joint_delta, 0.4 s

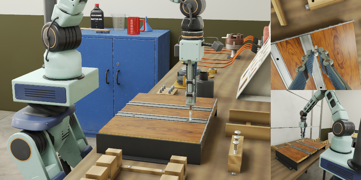R joints 26 27 17 101 -10 52 -5, 510 -105 154, 1 0 -100, 1 -100 0, 16. Torso joints 388. Base. Camera 712 -1355 521, -28 92 -26, 96 29 0

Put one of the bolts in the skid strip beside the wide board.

R503486501523504495498484
